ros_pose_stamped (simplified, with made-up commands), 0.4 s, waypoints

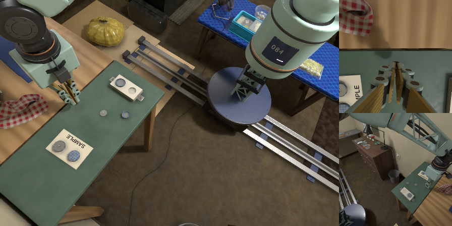R 889 -535 67, 0 -1 -100, -99 14 0, 3. Camera 1026 -123 712, -41 -15 -90, -56 82 11
pose: {position: {x: 0.8887, y: -0.5346, z: 0.0666}, orientation: {x: 0.654, y: -0.756, z: 0.004, w: 0.001}}
gripper: {position: 0.0026}

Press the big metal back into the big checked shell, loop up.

pose: {position: {x: 0.7492, y: -0.4808, z: 0.0838}, orientation: {x: 0.655, y: -0.756, z: 0.000, w: 0.002}}
gripper: {position: 0.0000}
